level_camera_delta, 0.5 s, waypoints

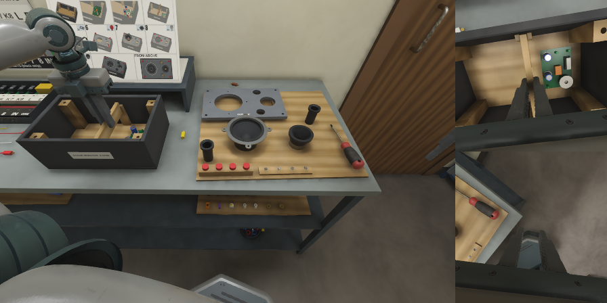R 463 343 262, 0 100 0, 50 0 -86, 32. L -372 421 471, 0 100 0, 100 0 0, 11. Base. Camera 1323, 0 77 64, 100 0 0

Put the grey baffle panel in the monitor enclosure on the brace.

R499500500500499500500 L500504500500500500514 B500500500
